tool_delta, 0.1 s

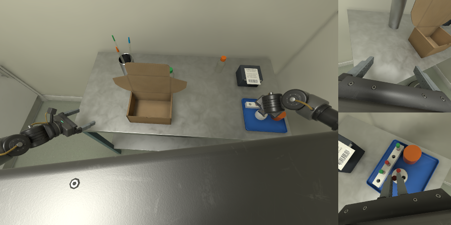R 502 732 366, 41 85 33, 63 0 -78, 12. L -422 718 310, 50 58 65, 81 -5 -58, 110. Base. Camera 818, 0 91 42, 100 0 0

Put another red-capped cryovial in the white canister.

R499500501500500500496 L500500500
